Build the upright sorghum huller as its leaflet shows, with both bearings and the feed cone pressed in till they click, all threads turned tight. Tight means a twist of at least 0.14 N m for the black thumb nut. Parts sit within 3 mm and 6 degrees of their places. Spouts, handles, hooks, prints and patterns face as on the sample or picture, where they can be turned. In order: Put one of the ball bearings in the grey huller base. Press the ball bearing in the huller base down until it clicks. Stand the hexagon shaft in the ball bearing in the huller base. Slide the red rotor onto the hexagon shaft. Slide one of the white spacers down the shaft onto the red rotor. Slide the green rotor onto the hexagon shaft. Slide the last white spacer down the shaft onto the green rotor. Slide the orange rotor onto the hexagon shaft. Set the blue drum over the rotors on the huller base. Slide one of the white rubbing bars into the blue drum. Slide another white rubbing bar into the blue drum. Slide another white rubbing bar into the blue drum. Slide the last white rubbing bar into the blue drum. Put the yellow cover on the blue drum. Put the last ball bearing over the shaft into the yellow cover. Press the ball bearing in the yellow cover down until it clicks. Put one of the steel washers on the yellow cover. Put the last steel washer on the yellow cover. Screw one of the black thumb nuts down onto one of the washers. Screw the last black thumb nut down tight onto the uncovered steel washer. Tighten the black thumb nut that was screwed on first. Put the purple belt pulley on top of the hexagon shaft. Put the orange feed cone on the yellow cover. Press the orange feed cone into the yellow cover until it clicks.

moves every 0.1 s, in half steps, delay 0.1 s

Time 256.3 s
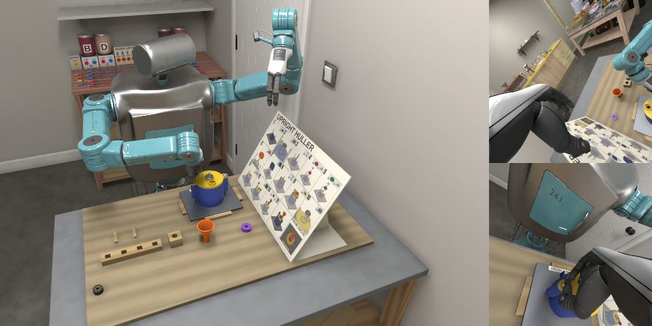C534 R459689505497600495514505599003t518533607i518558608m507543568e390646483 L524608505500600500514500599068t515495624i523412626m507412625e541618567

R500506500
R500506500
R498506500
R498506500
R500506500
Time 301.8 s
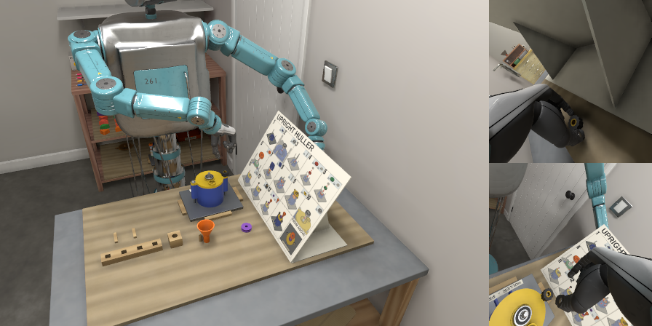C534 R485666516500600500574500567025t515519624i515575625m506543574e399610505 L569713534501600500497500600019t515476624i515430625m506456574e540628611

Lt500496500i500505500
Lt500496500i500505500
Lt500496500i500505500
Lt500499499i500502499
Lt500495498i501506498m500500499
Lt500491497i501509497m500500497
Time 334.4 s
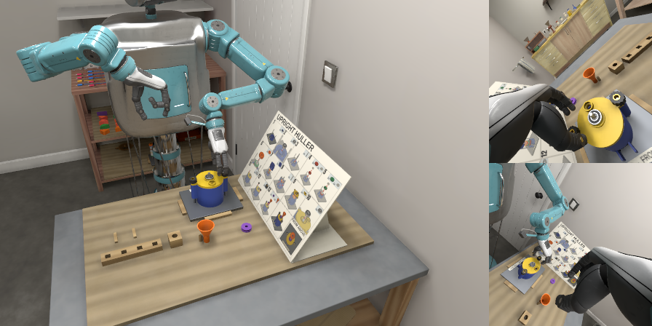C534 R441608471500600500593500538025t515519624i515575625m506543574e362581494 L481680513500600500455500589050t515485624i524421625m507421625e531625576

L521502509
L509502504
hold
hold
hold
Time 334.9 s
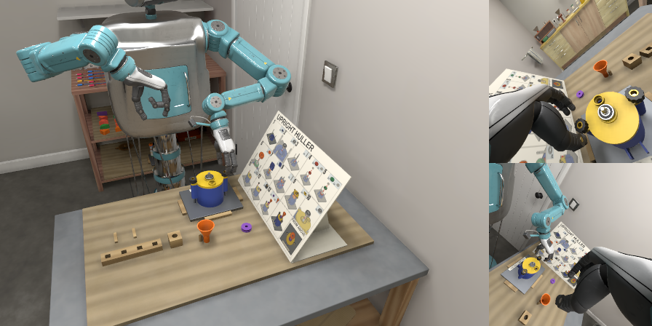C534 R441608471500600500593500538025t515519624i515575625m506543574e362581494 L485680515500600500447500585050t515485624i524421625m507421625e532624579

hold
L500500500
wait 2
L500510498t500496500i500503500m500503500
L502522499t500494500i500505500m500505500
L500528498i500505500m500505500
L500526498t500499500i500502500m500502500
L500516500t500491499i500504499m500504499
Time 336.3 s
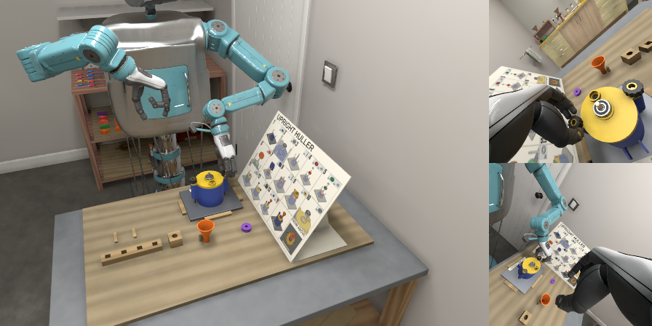C534 R441608471500600500593500538025t515519624i515575625m506543574e362581494 L485686515500600500447499585026t516473623i523433624m506432624e531627579

Lt500504501i501501501m500502501
Lt500502501i500505500m500505500
Li500506500m500506500
Li500506500m500505500
Li500506500m500505500
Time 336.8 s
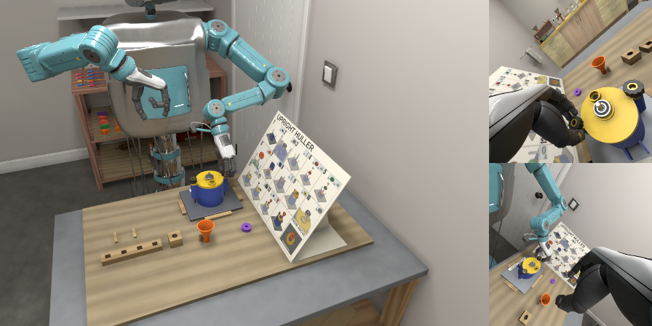C534 R441608471500600500593500538025t515519624i515575625m506543574e362581494 L486686515500600500447500585028t515478625i524435626m506435625e531627579

Li500506500m500505500
Li500502500m500505500
Lt500493499i500503499m500502499
Lt501481495i498508496m500507496
Lt503469490i497515494m499513493
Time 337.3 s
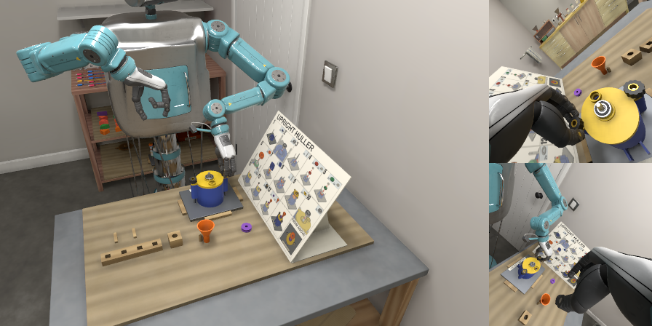C534 R441608471500600500593500538025t515519624i515575625m506543574e362581494 L486686515500600500447500585022t515476625i524439626m506439626e531627579

Lt504463485i497519492m499517491
Li497519492
Lt504464485i496520492m499519491
hold
hold
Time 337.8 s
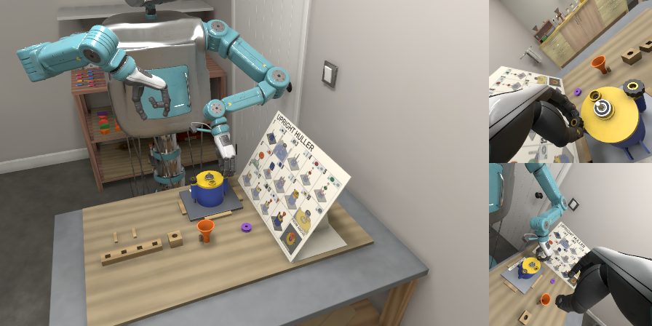C534 R441608471500600500593500538025t515519624i515575625m506543574e362581494 L486686515500600500447500585019t515473624i524440625m510439625e531627579

hold
Lt505463484m494519490
L496500501500504500500
L498500500500518500500t506466486i497518493m497517491
L500500500500534500500t506467487m502515493
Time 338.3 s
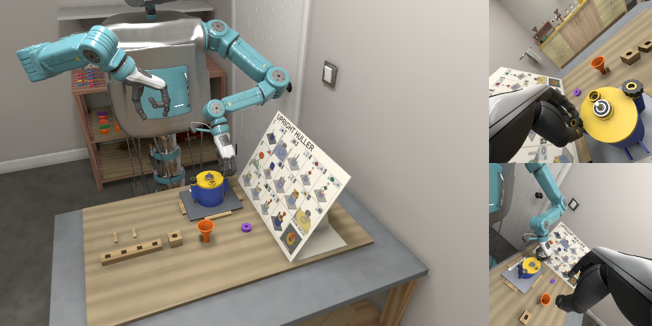C534 R441608471500600500593500538025t515519624i515575625m506543574e362581494 L485686515500600500449500586017t514473624i523440625m502442625e531627579

L500500500500544500500t505466486i497519492m502515492
L498500500500546500500t503464484i496520491m500516491e524472520
L498500500500546500500
L498500500500546502500m501515492
L498500500500546502500
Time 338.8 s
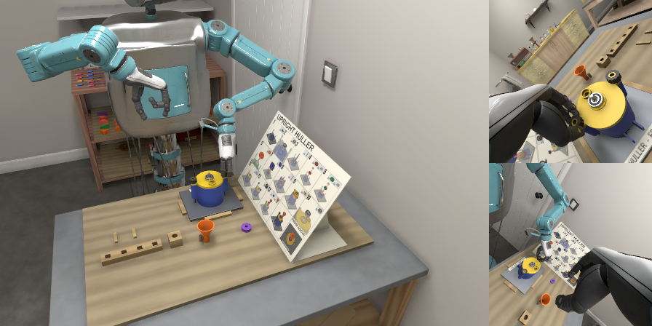C534 R441608471500600500593500538025t515519624i515575625m506543574e362581494 L486686515501600500486500599017t518473624i525440625m505442625e537621584

L498500500500544500500
L498500501500544500500t501464485
L498500501500546500500
L498500501502546500500e510464494
L498500501502546500500
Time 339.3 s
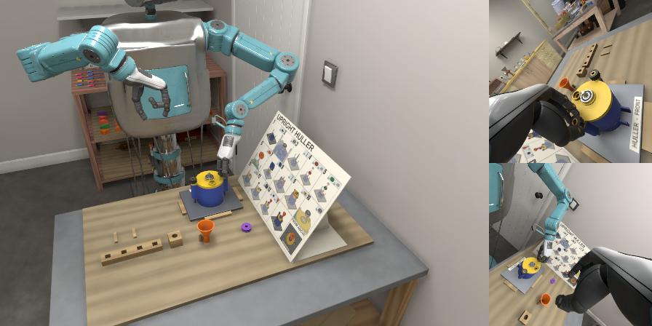C534 R441608471500600500593500538025t515519624i515575625m506543574e362581494 L486686515500600499526500596017t518473624i526440625m506441625e541615588

L498500501502546500500
L499500504500546500500
L499502504500544500500t500464484
L499500504500542500500
L501500502502528500500
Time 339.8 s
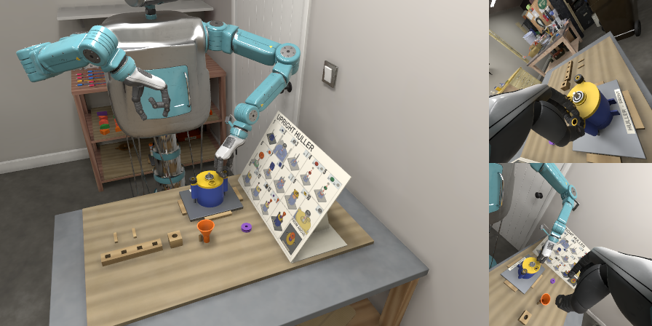C534 R441608471500600500593500538025t515519624i515575625m506543574e362581494 L485686515500600499562501578017t518473624i526440625m506441625e542605583

hold
L501500502500502498500
Lt499465485i495521491
hold
hold
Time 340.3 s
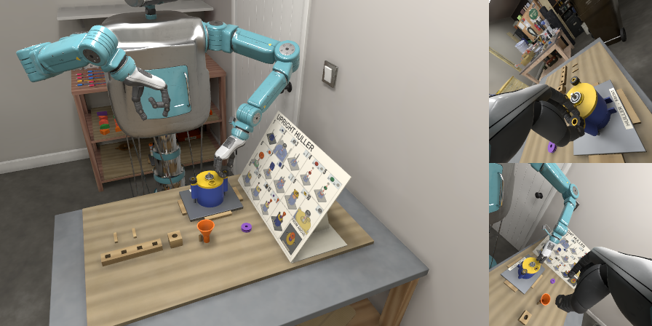C534 R441608471500600500593500538025t515519624i515575625m506543574e362581494 L485686515500600499568501573017t517473624i527441625m506441625e541602581

L501500502502518499500
L501500502502536499500
L501500502500546498500
L501500502500548500500
L501500502500548500500
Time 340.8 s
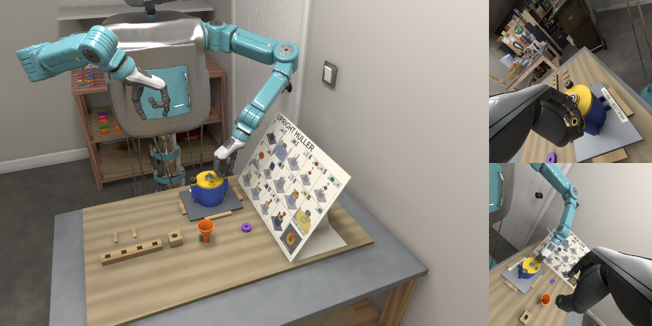C534 R441608471500600500593500538025t515519624i515575625m506543574e362581494 L485686515500600500584500555016t516472624i529442625m506441625e540603579

L501500502500546500500
L501500502502546500500
L503500503502548499500t501465485i491520491e482510473
L503500503500548498500
L504500501500548498500
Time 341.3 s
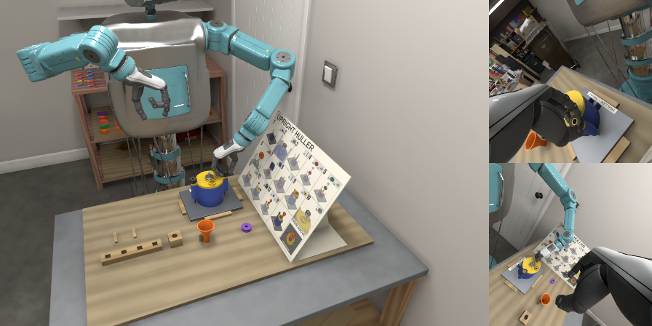C534 R441608471500600500593500538025t515519624i515575625m506543574e362581494 L485686515500600500599501517016t517472624i529441625m506441625e537609575

L504500501500548500500
L504500501500544498500i491522490
L506500501500534498500
L506500501500524498500
L506500501500518498500
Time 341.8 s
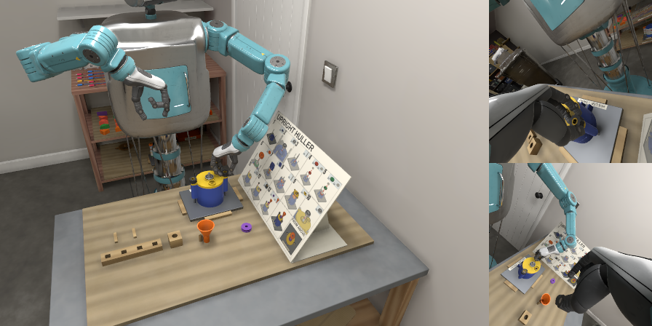C534 R441608471500600500593500538025t515519624i515575625m506543574e362581494 L485686515499600500598501482015t519472624i531443625m506441625e531611569

L504500501500518498500i488521490
L504500501500518498500
L504500501500516498500e489494485
L504500499500516498500
L504500499500518498500
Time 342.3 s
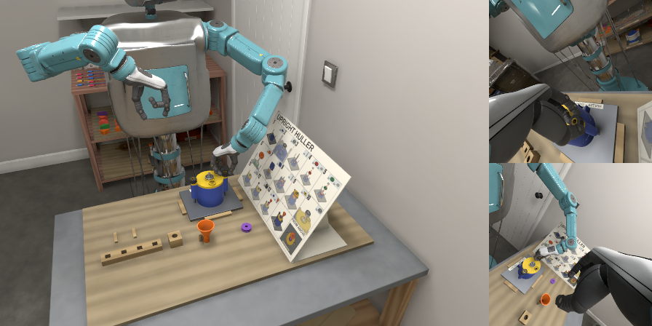C534 R441608471500600500593500538025t515519624i515575625m506543574e362581494 L485686515499600499595501469015t520471624i529441625m505441625e529611566

L504500499500518498500t495466485i491524488
L504500499500516498500
L504500499500516498500
L504500499501516496500t493467486i494526488
hold
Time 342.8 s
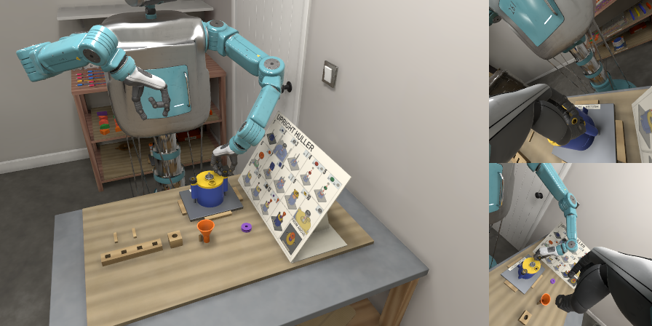C534 R441608471500600500593500538025t515519624i515575625m506543574e362581494 L485686515498600500590501456016t522471624i524438626m505442625e526611563

L500500500500500500500t491467485i495526488
hold
Lt490467485
hold
Lt489467485
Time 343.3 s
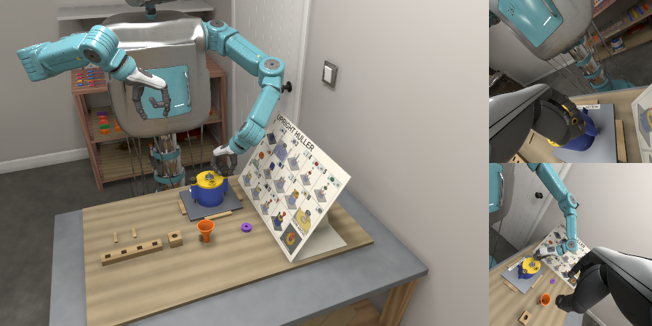C534 R441608471500600500593500538025t515519624i515575625m506543574e362581494 L485686515498600500590502456015t522471624i527440626m505442625e526612563

Lt494470488i493523490m501514492
Lt495486496i496511496m501506497
Lt500501500i499500500m499500500
Li500499500m499499500
Lt499501500i500499500m500498500
Lt498502500i500499500m500497500
Lt499503500i500497500m500495500
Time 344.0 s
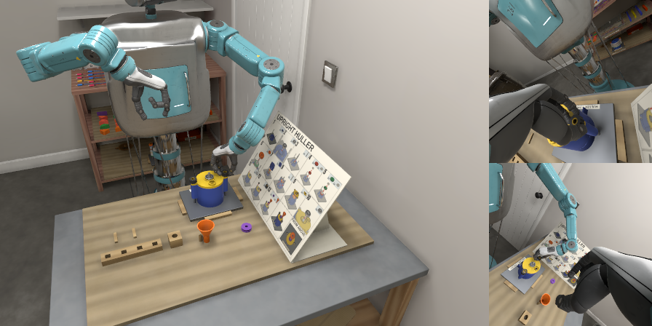C534 R441608471500600500593500538025t515519624i515575625m506543574e362581494 L485686515499600500589501455019t523473624i527437626m504441625e525612562

Lt495509500i499489499m500487500
Lt494512500i498485499m501482500
Li498487499
Lt497505500i498494500m501493500
Lt498501500m501498500
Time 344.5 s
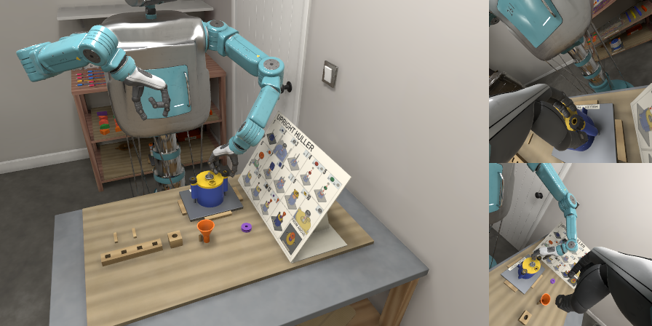C534 R441608471500600500593500538025t515519624i515575625m506543574e362581494 L485686515499600500589501455047t517484624i525423625m505423625e525612562

hold
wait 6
L500490500
L500476500
L504466491500492500500
L511464480500482500500
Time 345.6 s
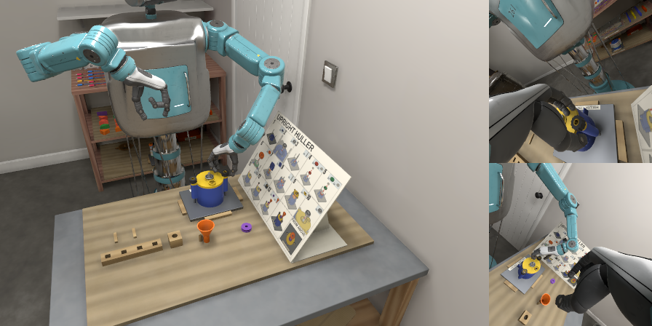C534 R441608471500600500593500538025t515519624i515575625m506543574e362581494 L485684515499600500589501455050t516486624i524421626m506421625e526611563

L515476471500466500500
L516496465500450500500e513494513
L518510465500442500500e515502516
L518514467500440500500e518502521
L516518469500440500500e517504523
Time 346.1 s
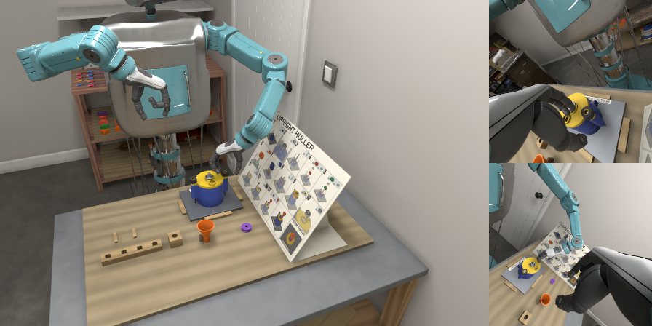C534 R441608471500600500593500538025t515519624i515575625m506543574e362581494 L488680508499600500599501487050t516486624i524421626m506421625e529608565

L516520469500438500500e516502520
L513520470500438500500
L513520472500440500500
L515522471500440500500
L515522471500440498500
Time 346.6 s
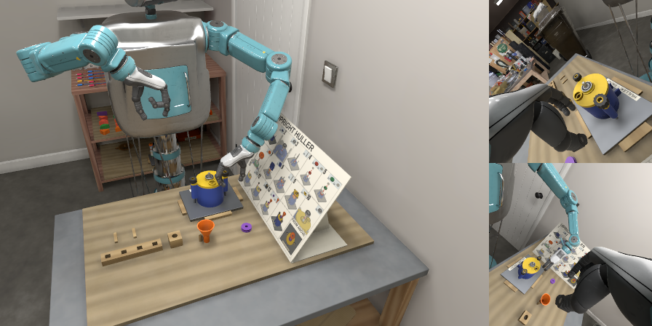C534 R441608471500600500593500538025t515519624i515575625m506543574e362581494 L492685500499600500591501541050t516486624i524421626m506421625e533609570

L513522470500440498500e501478496
L513522472498440500500e495468485
L512520476498446500500e489464475
L508516481500458500500e484462472
L506512483500466500500e476460464
